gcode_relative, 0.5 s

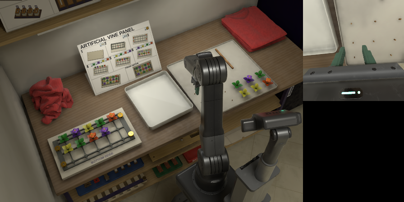R 433 -234 95, 0 1 -100, -11 -99 -1, 44. Base. Camera -438 561 1520, 53 -30 -79, -55 -84 -5

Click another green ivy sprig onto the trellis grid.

G91 G1 X-19.5 Y-117.6 Z-7.8 A0.1 B0.0 C0.0 S44.0
